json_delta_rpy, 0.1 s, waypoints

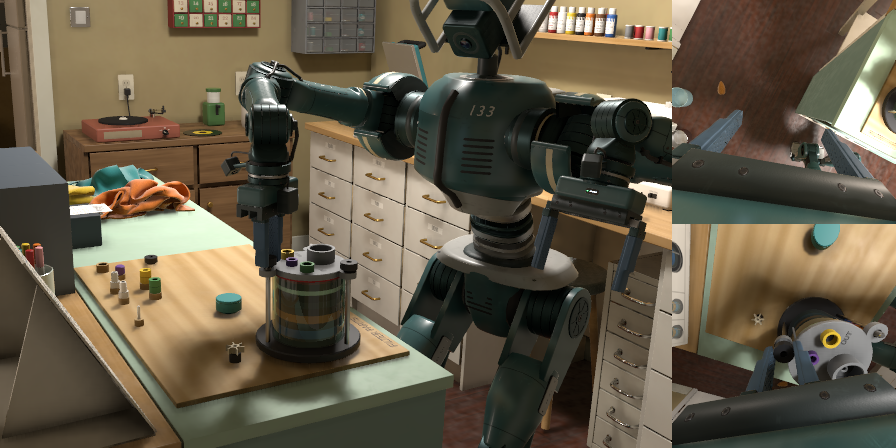R 540 -29 171, 1 0 -100, -95 -33 -1, 26. L 359 407 220, 34 0 -94, 0 -100 0, 110. Base. Camera 1332 928 575, -67 -69 -27, -72 70 2

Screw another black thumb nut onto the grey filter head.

{"right": {"position": {"x": -0.2, "y": -0.4, "z": -0.5}, "rotation": {"roll": 0.0, "pitch": -0.1, "yaw": -42.0}, "grip": 0.17}, "left": {"position": {"x": 0.3, "y": 0.2, "z": 0.0}, "rotation": {"roll": 0.0, "pitch": 0.2, "yaw": 0.0}}, "base": {"forward": -0.4, "left": -0.1, "turn_left": 0.0}}
